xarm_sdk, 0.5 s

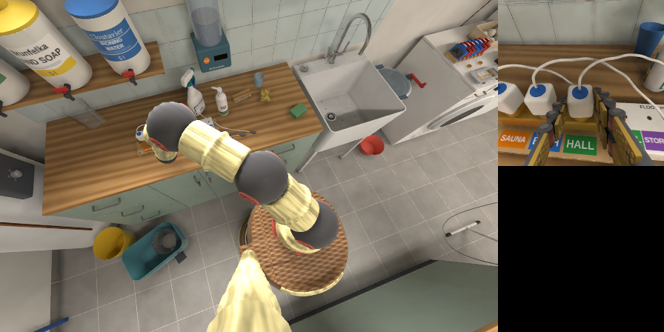R 656 515 92, 81 20 -55, 24 -97 -1, 38. Camera 34 190 977, 35 -8 -93, -20 -98 1
arm.set_servo_cartesian([655.6, 514.9, 92.5, -179.1, -56.8, 13.0])
arm.set_gripper_position(246)

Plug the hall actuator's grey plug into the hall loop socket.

arm.set_servo_cartesian([652.0, 513.2, 96.6, -179.2, -56.7, 13.0])
arm.set_gripper_position(289)
